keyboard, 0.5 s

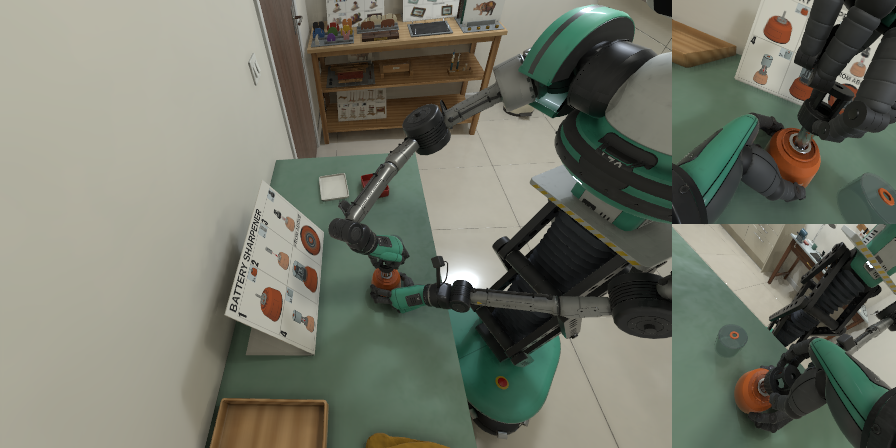R 66 738 474, 0 100 0, 98 0 21, 36, tips 15 20 124, 24 72 125, 5 72 125, -10 43 56, -22 41 51. L 69 837 465, -38 57 73, 89 0 46, 79, tips 16 2 124, 24 -91 126, 6 -93 126, -10 -43 56, -22 -41 51. Base. Camera 860, -8 76 64, 99 10 0

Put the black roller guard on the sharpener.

R> f11 x15 L> x15
